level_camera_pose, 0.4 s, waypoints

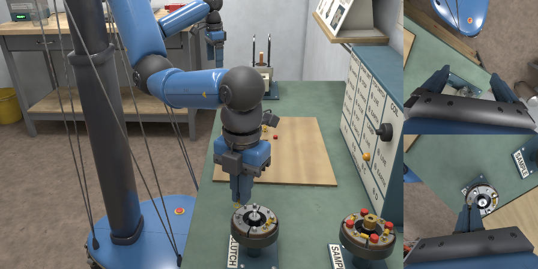R 55 446 556, 0 100 1, 83 0 -56, 7. L 31 438 1408, 0 100 0, -30 0 95, 94. Base. Camera 593, -2 48 88, 100 5 0
R514611389500600501583500444007 L508610602500600500470500595094 B500500500

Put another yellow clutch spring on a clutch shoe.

R514613389500600500583500444005
